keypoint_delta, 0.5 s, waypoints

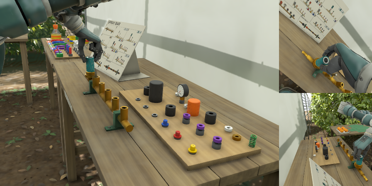R -202 230 1031, 0 100 -1, 80 0 60, 31, tips 16 22 124, 24 68 125, 6 69 125, -10 42 56, -22 41 51. Base. Camera 369, 1 34 94, 100 -4 0

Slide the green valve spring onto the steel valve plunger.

R519468484490499494509499504t500495500i500507500m500506500r500498506l500498505
